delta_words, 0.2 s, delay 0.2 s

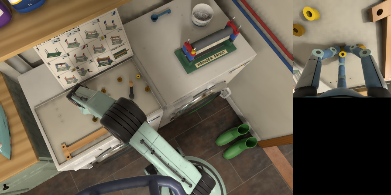R -275 1101 267, 0 100 0, -41 0 -91, 14, tips 0 -14 145, 14 6 146, -14 6 146. Base. Camera 1125, 0 96 29, 100 0 0

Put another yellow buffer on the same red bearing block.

R right 26 up 42 away 19 cw 5 close 13t500507496i488494493m512495493
